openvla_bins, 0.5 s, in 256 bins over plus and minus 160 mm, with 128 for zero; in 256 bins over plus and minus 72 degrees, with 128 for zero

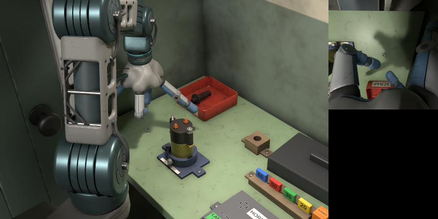R -47 9 1190, 7 81 58, 13 -58 80, 24, tips 0 -22 128, 124 0 139, 0 22 127, -124 0 138. Camera 767, -7 -81 -59

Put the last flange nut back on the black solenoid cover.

129 149 143 128 128 128 39 128 128 128 128 128 128 128 128 128 128 128 128
